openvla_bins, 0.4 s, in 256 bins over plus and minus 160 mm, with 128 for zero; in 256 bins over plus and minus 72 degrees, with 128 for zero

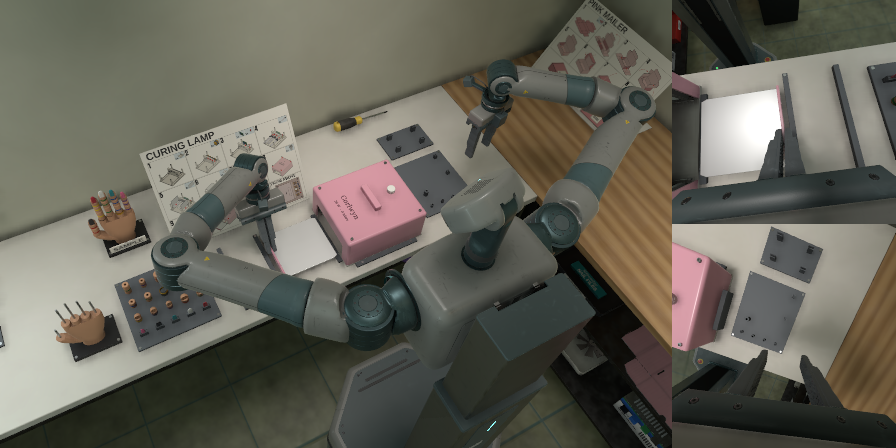R 406 -220 1724, -4 57 82, 76 -51 39, 60. L -183 65 1686, 13 80 59, -88 36 -30, 4. Base. Camera 1464, 4 -57 -82

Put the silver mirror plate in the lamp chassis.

128 128 128 128 128 128 119 134 126 131 128 129 128 0 128 128 128
